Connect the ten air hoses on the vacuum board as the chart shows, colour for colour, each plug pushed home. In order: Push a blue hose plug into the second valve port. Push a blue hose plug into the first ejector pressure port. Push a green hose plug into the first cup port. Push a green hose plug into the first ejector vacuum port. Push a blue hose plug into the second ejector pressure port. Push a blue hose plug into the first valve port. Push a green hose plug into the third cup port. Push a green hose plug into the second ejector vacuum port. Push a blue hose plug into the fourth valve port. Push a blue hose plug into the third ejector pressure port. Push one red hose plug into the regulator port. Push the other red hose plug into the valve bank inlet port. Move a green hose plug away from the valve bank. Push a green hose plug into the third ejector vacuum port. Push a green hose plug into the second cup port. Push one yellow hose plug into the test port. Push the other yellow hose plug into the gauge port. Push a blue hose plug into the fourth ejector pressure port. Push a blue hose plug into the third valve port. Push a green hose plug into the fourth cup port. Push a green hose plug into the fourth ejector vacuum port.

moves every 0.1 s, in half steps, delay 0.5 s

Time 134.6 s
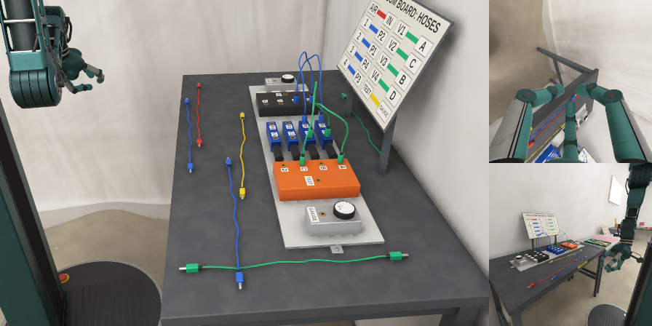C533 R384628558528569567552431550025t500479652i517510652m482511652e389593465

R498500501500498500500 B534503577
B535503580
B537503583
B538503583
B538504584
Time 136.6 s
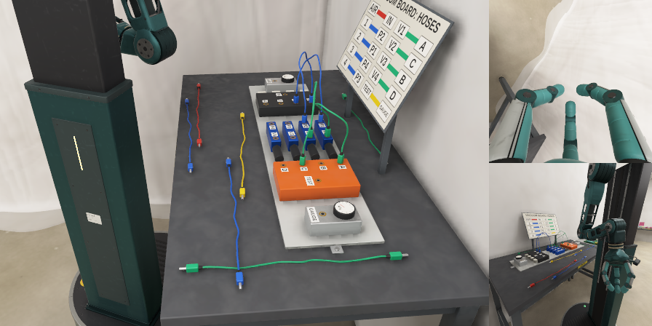C533 R362628585462569561490431571025t500479652i517510652m482511652e439593534

hold
R510492512493510500500 B500500500
R521488522486522500500
R531498535476534503500
R541516543467544507500
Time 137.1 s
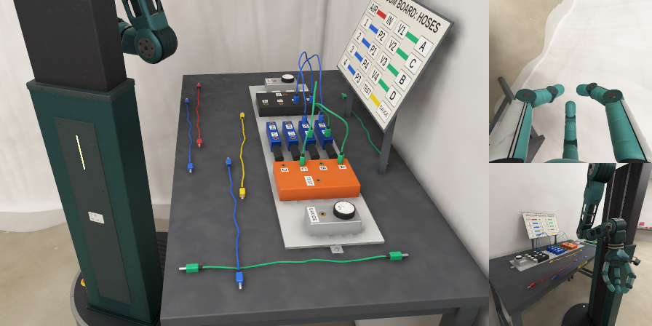C533 R361628585462569561489431571025t500479652i517510652m482511652e440593536

R551530551461554513500
R557538554460560516500
R565540554462562522500
R570538551464564525500
R579536543468566527500
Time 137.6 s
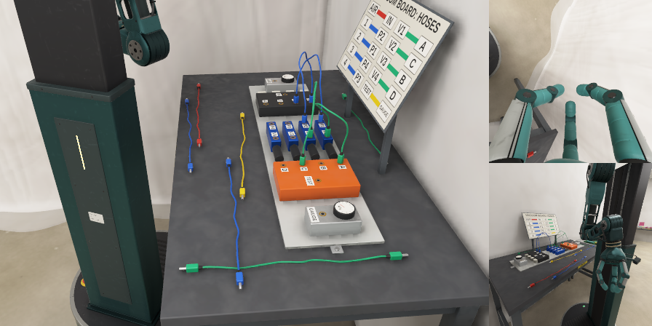C533 R367628590471577558504441581025t500479652i517510652m482511652e434594533

R584534537471566530500
R588530527476566529500
R589528517479568530500
R590526505481570531500
R591524495486570530500
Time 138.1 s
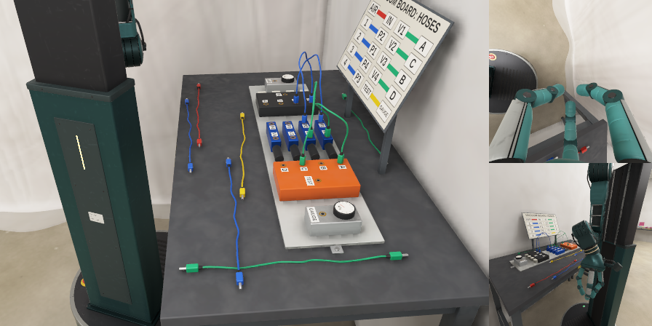C533 R383638603482590539558478578025t500479652i517510652m482511652e419596531

R588520482489570531500
R583518474492570529500
R577516468495572529500
R572514464496572528500
R564512460500572526500
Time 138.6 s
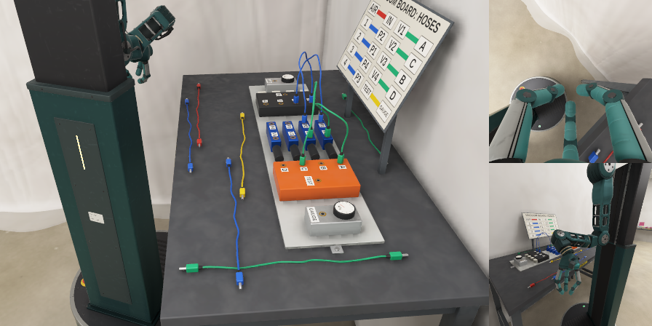C533 R406645608476592532594514530025t500479652i517510652m482511652e410597535

R558510457502572525500
R554508454503572527500
R551508454505572527500
R547510454507572526500
R544510453509570525500
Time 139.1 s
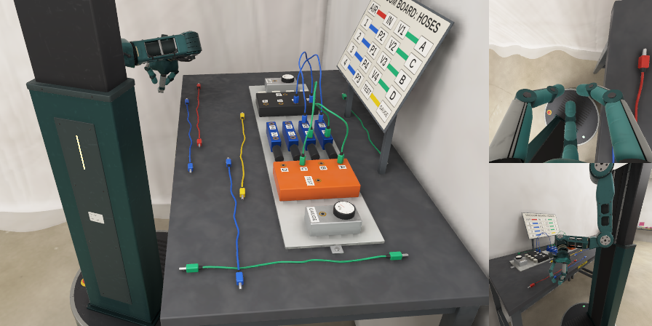C533 R427649601474586545585542468025t500479652i517510652m482511652e401596539

R539508457510564524500
R533506463511556521500
R522504472510540515500
R513502483505526508500
R508502490503514505500
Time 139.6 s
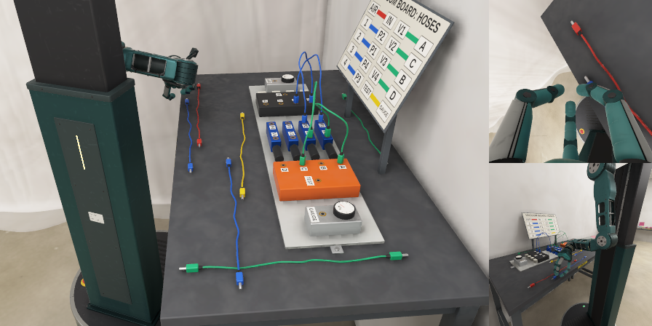C533 R442651590489577563535562430025t500479652i517510652m482511652e394595549

R504502495502508503500
R502500496
R501500497500502500500
hold
hold
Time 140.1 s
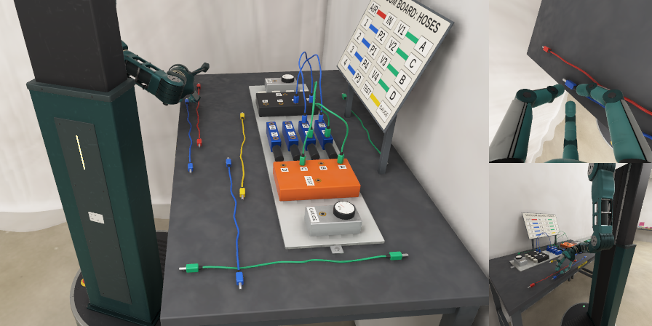C533 R449651582504570571498571430025t500479652i517510652m482511652e395595558

hold
R500508512
R498516523
R496522531498498501500
R495524534
R496520528500498500500
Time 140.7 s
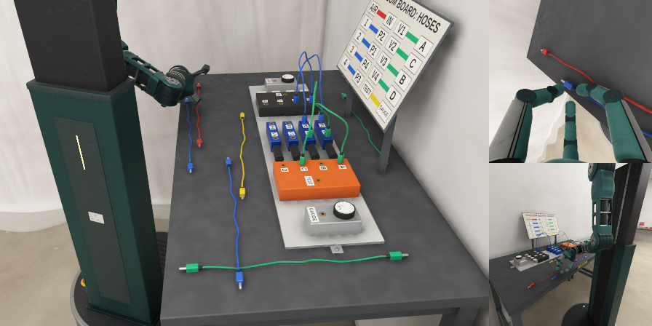C533 R450652581505569572495572431025t500479652i517510652m482511652e396595559

R497514521t500503500i498499500m502499500
R499510510t500505500i496498500m504498500
R499508503t500505500
R502506499t500505500i496498500m504498500
R500506500t500505500i496498500m504498500
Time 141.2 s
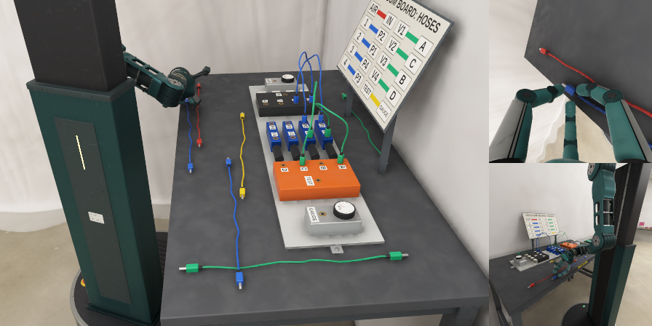C533 R449656587504570571495571430025t500479652i517510652m482511652e394595556

Rt500505500i501500500m499500500
R500506500t500507496i491495495m509495495
Rt500516490i478487485m522487485
R501506502t500523483i468481473m532482474
Rt500521484i464479468m536480468
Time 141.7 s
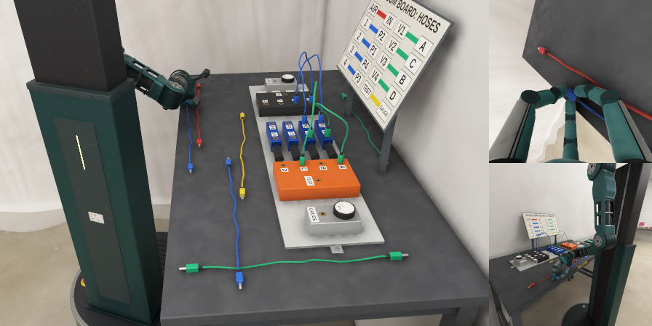C533 R449659590504570572496572430015t500485652i514508652m486508652e394595554

R500504500i464479467m536479467
Rt500518487i464480466m536479466
Rt500516489
R500502500t500515490i464480466m537479466
R503488498497498502500
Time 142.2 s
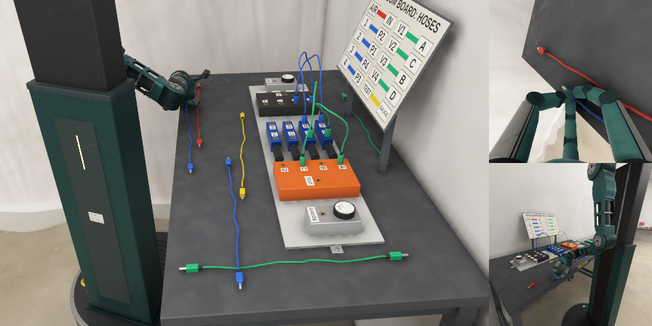C533 R449659590504570572496572431004t500496648i511507651m488507651e394595554

R512472493492498503500i463480465m537480465
R530456484483496503500t500513491i463480465m537480465
R551450475473494505500t500512492i463480465m538480465
R579450467460494504500i463481465m538480465
R601452462450494503500i463481464m538480464
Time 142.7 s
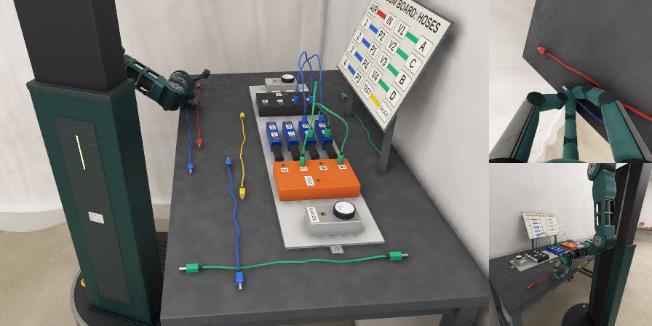C533 R449659590504569572496572431002t500499645i511506651m488507651e394595554

R612452460441496504500i462481464m538481464
R614454464434498504500i462481464m538481464
R616462470428502503500t500511493i462481464m538481464
R617470476426508502500i462482464m539481464
R617482483425510500500i462482463m539481463
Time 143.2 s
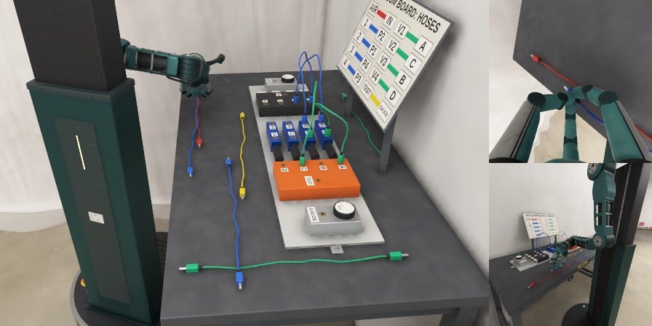C533 R462648583498585552497552415001t500499645i511506651m488507651e397596551

R613492488425512500500i461482463m539481463
R599498492431510499500t500510494i461482463m539481463
R580502492440508498500i461482463m539481462
R553514495457506496500i461482462m539481462
R527524497478504495500t500509494i461482462m540481461
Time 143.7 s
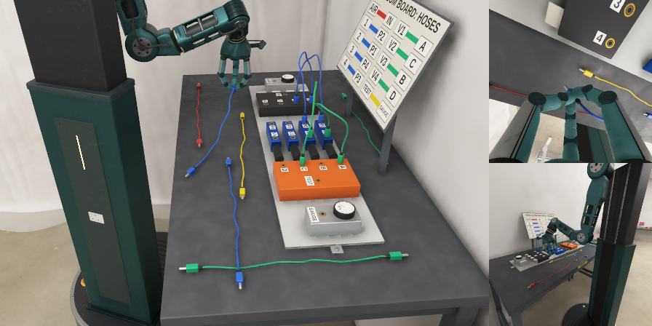C533 R493638573495600491495491401001t500499645i511506651m488507651e428597549

R510524496491500496500t500509495i461482462m540482462
R502516499i461482462m540482461
R500510500499500498500t500508496i460482462m540482461
Ri460482461m540482460
R499504498t500507496i460483461m540482461
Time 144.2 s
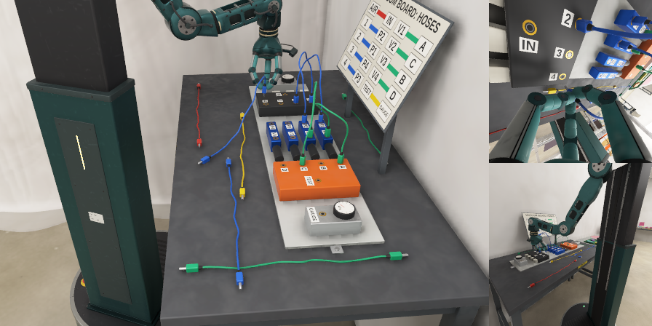C533 R514639571493582443487443419001t500499646i511506651m488507651e454586563

Ri461483463m539483462
Rt500506497i462484464m539483464
Rt500505497i461484463m539483463
Rt500505498i461483463m539483463
R501504502498496497500t500504498i461484463m539483463
